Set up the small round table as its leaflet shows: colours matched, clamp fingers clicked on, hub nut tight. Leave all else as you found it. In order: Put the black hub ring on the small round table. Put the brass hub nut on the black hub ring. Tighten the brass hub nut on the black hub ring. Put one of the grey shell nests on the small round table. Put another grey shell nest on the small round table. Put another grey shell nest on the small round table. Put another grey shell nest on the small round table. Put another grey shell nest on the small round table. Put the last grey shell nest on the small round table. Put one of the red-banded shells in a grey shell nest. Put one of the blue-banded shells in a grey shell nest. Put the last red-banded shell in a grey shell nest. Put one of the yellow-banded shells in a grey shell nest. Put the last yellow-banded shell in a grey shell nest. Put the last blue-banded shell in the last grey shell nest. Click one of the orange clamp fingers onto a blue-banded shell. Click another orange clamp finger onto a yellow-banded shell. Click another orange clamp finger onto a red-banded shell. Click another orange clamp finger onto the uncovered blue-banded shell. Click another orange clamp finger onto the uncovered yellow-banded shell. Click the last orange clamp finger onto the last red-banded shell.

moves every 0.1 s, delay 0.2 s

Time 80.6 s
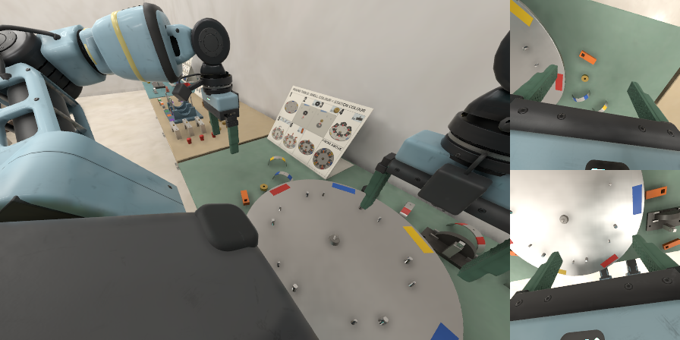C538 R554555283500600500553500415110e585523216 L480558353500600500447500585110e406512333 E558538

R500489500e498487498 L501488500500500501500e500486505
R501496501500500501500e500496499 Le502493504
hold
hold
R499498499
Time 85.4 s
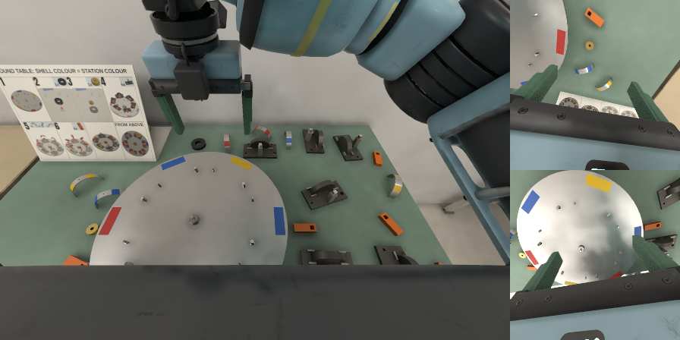C554 R482552309499600499600501500110e555521300 L383557283504600501400504494110e359515210 E500554

L501514508500494494500e493524508
L504516510500494493500e494525512
L507517513499494493500e494527514
L510516516499495493500e495527518
L513516518499496494500e497524523
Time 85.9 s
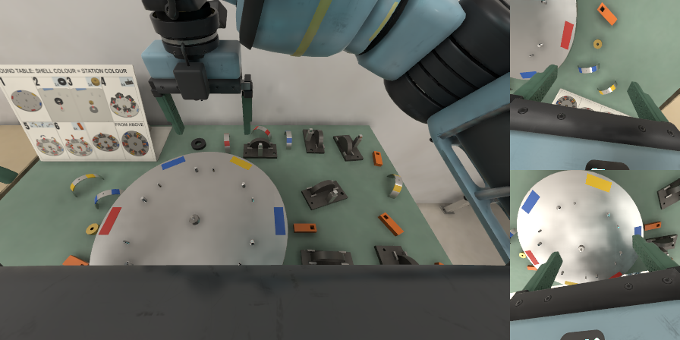C554 R482552309499600499600501500110e555521300 L384565288516599503403517483110e355529215 E500554

L516515520498497495500e498523525
L518513521498497496500e500521529
L520510523498498498500
L523508524498499499500
L524506523498499500500e506510534
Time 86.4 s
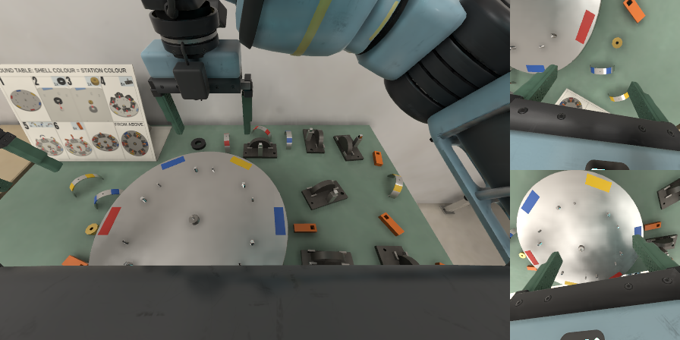C554 R482552309499600499600501500110e555521299 L392572298526597501406525476110e355541229 E500554

L524503523498500502500e506491530
L524500523499500504500e508487531
L525498524499500506500e511489536
L522496521499500506500e512489532
L518495517500499507500e511488526
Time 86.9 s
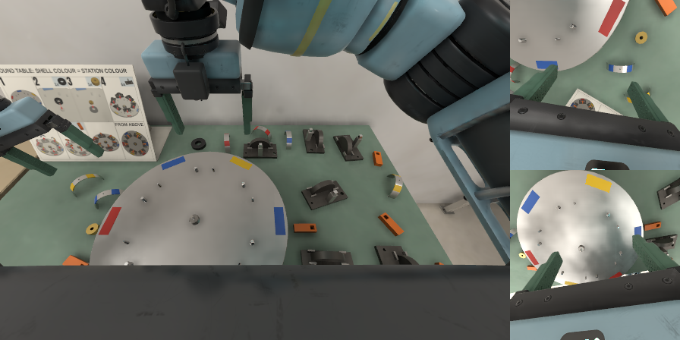C554 R482552309500600499600500500110e555521300 L404575311523597498406522474110e359541248 E500554

L515493516501499507500e511486523
L513494514501499507500e512486522
L511492513501499507500e511484518
L509493510501499507500e509486514
L506494508501499506500e508489512
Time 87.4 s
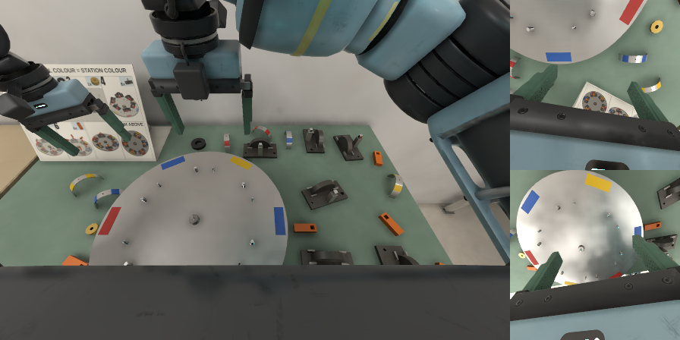C554 R481552309499600499600501500110e555521300 L413572320510599498404509473110e366534261 E500554

L504494507501499505500e507491510
L503495505501499504500e506493506
L502497503e504495503
Le501498501
hold
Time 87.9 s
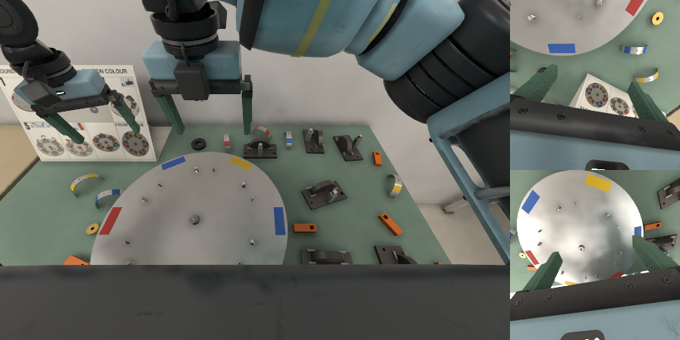C554 R481553309499600499600501500110e555521300 L416569324500600500404500471110e369529265 E500554

hold
hold
R501501500 L501501501500500501468
R507502499e508496500 L504505505500499501500
R516504497e521491499 L508511511500497500500
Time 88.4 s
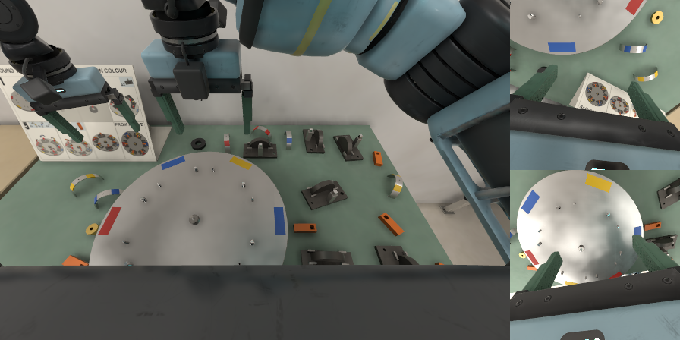C554 R482552309499600499600501500110e555521300 L416568324500600500404500471103e369529265 E500554

R530507495e535485497 L514519520501495500500
R541511493e545492497 L518527528500493500500
R548512492500501500500 L522531533500492500500
R551514491 L524533536501491500500
R552514490499501500500 L524535537501491500500
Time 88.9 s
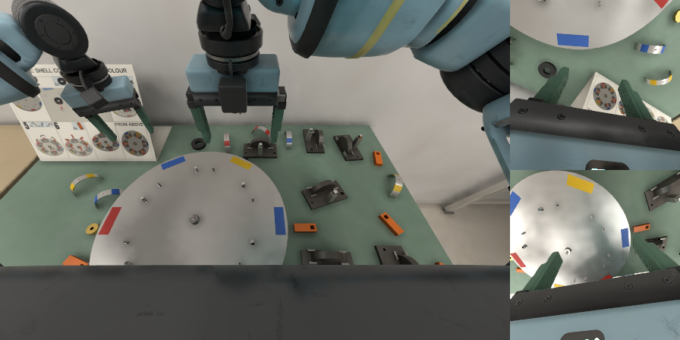C554 R499557306499600500600501500110e575518298 L424580336500600499408500461078e377532276 E500554

R552513490 L524534536501491500500
R552514490 L524534536501491500500e536512528
R553514490e551511479 L524534536501491500500
R553514490500501499500 L523532535501491500500
R552513490 L521530531501492500500
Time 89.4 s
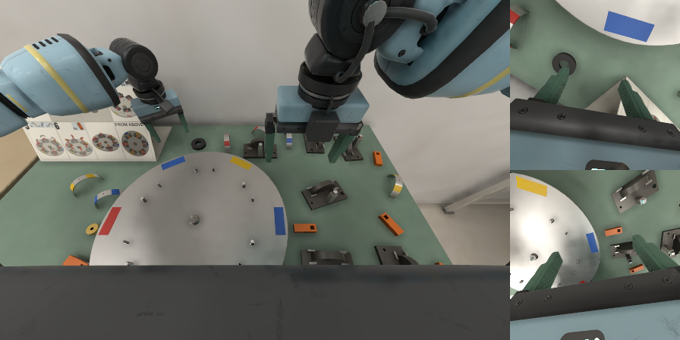C554 R528564300499600500600501499110e603525290 L437598356500600500416500446078e396539291 E500554

R552513490 L516521524501495500500
R552514490499501500500 L510514515501497500500
R552514490e541512457 L504506507501498500500
R551513491e537510454
R548513491e533511453
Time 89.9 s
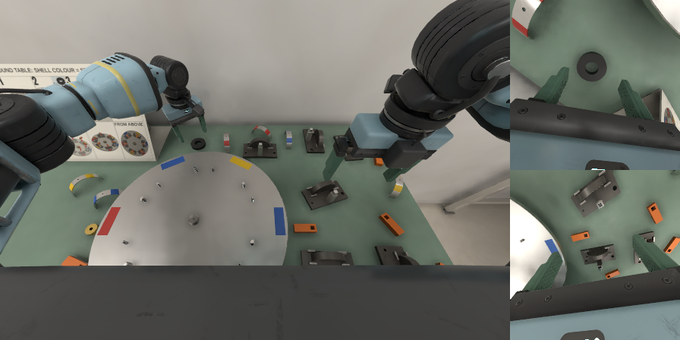C554 R556572295499600500600501497110e628533271 L444609366500600500421500438078e411545298 E500554

R544512492500501499500e526508456 L500501500
R533509494e517507467
R521505496e511505478
R510503498e504502490
R503500500
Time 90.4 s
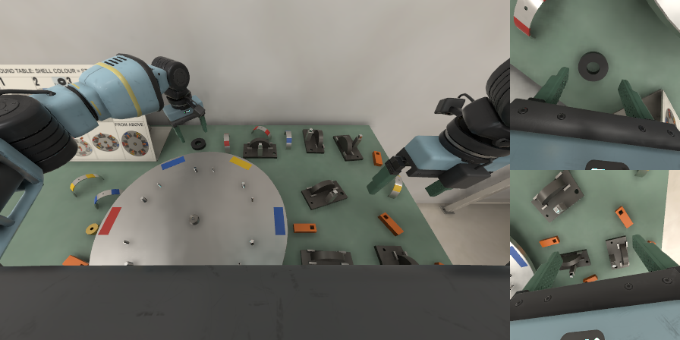C554 R577577291500600500600500496110e641537250 L444609367500600500421500438078e411545298 E500554

hold
hold
L500504500
L501508501
L501514501
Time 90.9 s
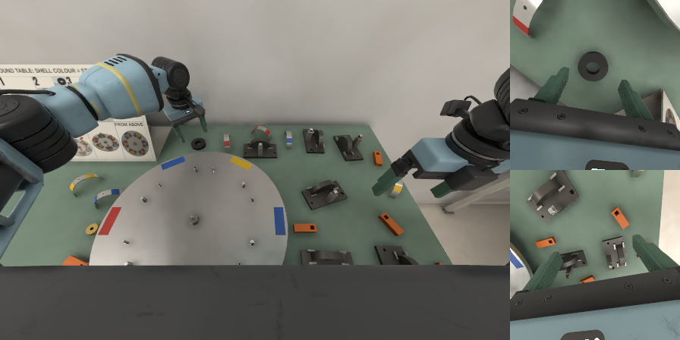C554 R578578291500600500600500496110e641537250 L444610367500600501421500438078e411545298 E500554

L501518501
L501520501499500500500
L501519501
L501514501
L500510500
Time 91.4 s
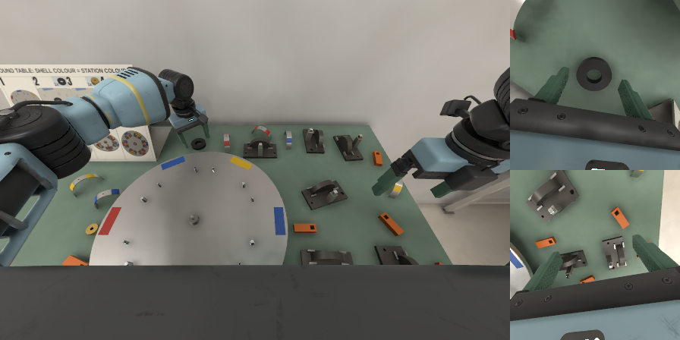C554 R578578291500600500600500496110e641537250 L445619367500600499421499438078e414551298 E500554

hold
hold
L500500500
hold
L500500500500500500460
L500500500500500500460
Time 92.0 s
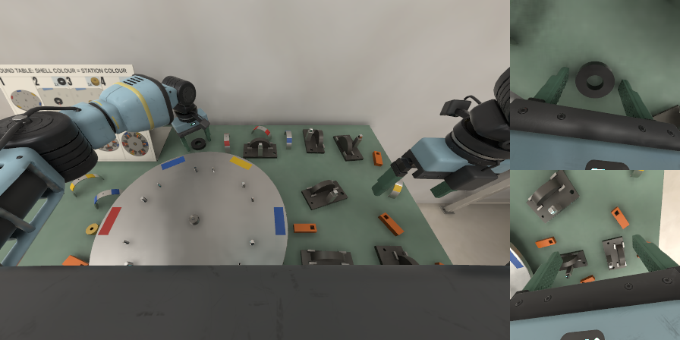C554 R578578291500600500600500496110e641537250 L445622367500600500421499438078e415552298 E500554

L500500500500500500460
L500500500500500500460
L500500500500500500490
L500500500500500500490
L500499500500500500490
L500495499
L500489498e494490498
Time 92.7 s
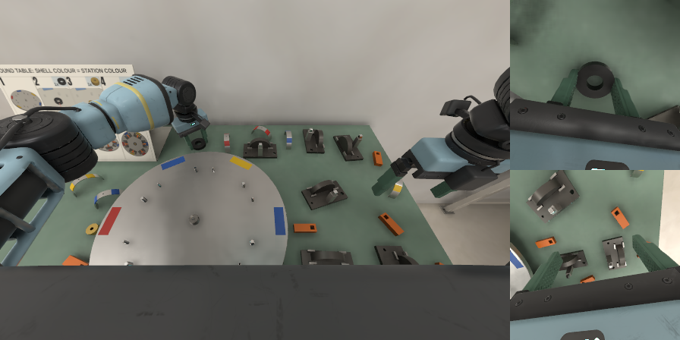C554 R578578291500600500600500496110e641537250 L445622367500600500421499438051e415552298 E500554

L501479493500499500500
L502471486
L503466477500499500500
L504464470500498500500
L505467464500497500500e471480487
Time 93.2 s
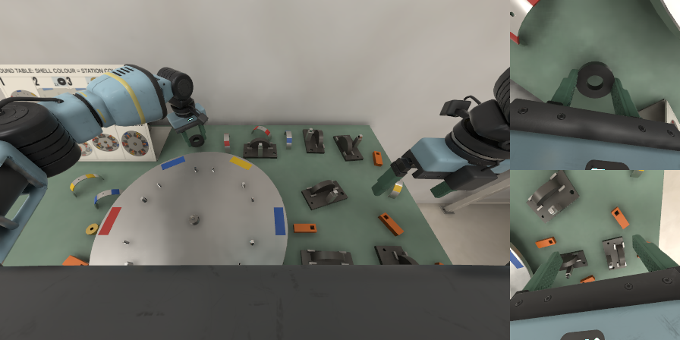C554 R578578291500600500600500496110e641537250 L445611363499600500422500437051e406545296 E500554

L506473459499497499500e473482486
L507481454499497499500
L507486451499497500500
L507491449499497500500
L508493449499497499500
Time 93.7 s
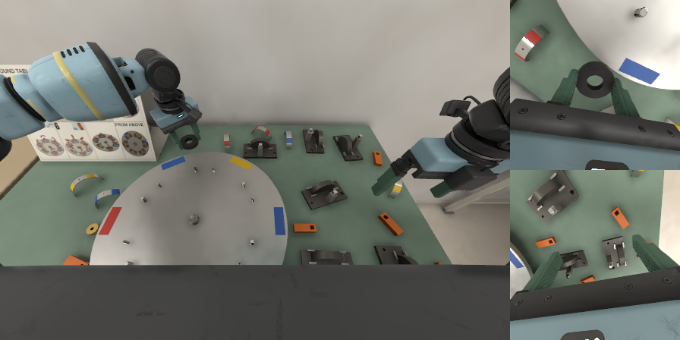C554 R578578292500600500600500496110e641537250 L449597341500600501425500433051e391537288 E500554

L508495448499497500500e483496487
L508496448499497500500e487494489
L508496448499496500500e489494490
L507496449499496500500
L506498453499497500500
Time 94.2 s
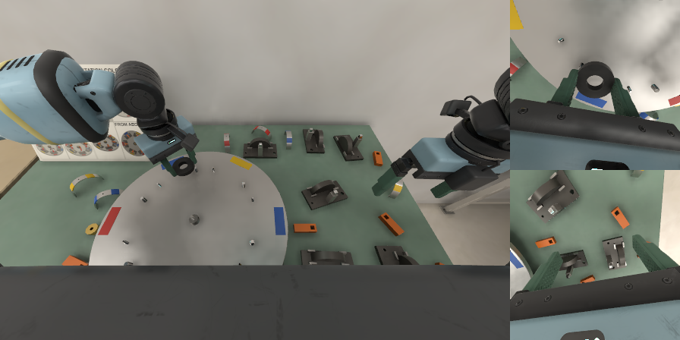C554 R578578291500600500600500496110e641537250 L453593313500600501429501429051e382534281 E500554

L506500459499498500500
L505502471499498499500
L503503483
L501502492
hold
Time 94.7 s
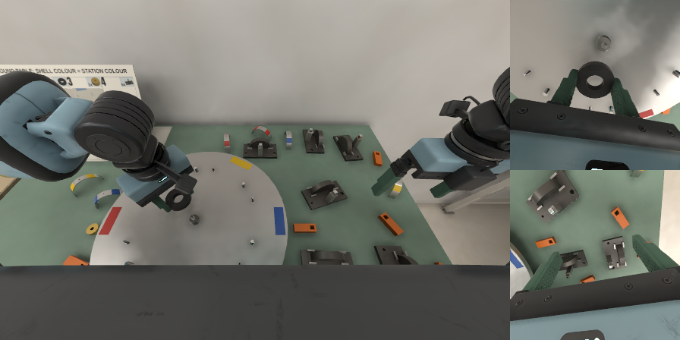C554 R578578291500600500600500496110e641537250 L455593292500600500433500426051e380535279 E500554

hold
hold
L503501498
L507502495
L511503493500500501500
L513505491
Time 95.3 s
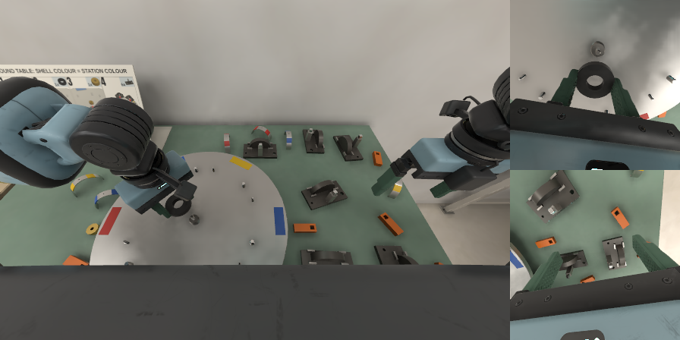C554 R578578291500600500600500496110e641537250 L457593290500600500433500426051e381535280 E500554

L513509491e511499510
L511511492e511502509
L507512495
L503513497
L500511499
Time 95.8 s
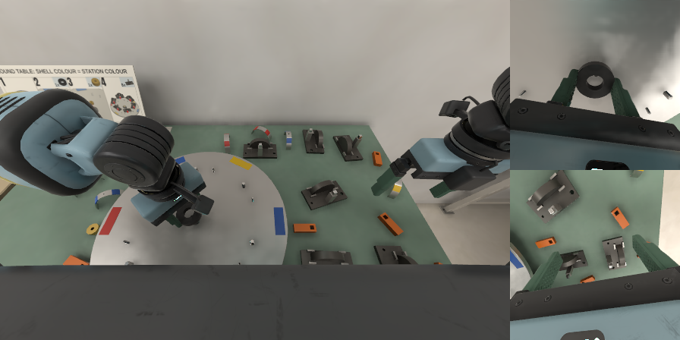C554 R578578291500600500600500496110e641537250 L463598286499600500433500426051e387536285 E500554

L500510500
L500507501
L500506500
L500504500
L500503500
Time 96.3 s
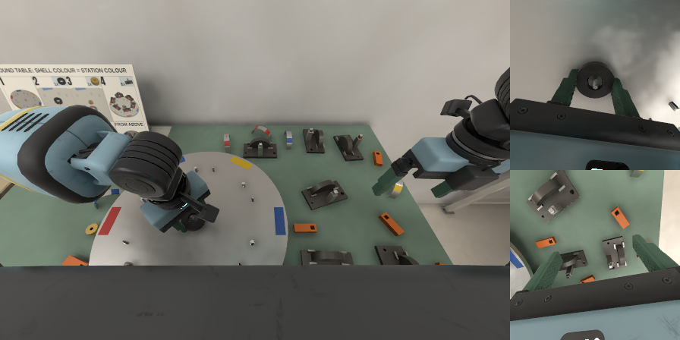C554 R578577291500600500600500496110e641537250 L463603285499600500433500426051e387539285 E500554

hold
hold
L500501500500500500519
hold
hold
hold
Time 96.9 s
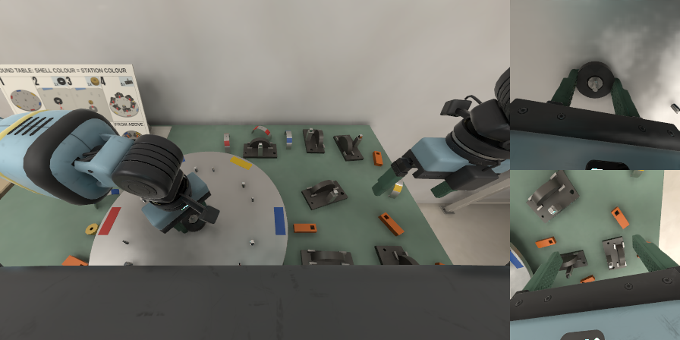C554 R578578291500600500600500496110e641537250 L463604285500600500433499426059e387540285 E500554

L500500500
L500496500
L500490501
L496485504
L489483508500499500500
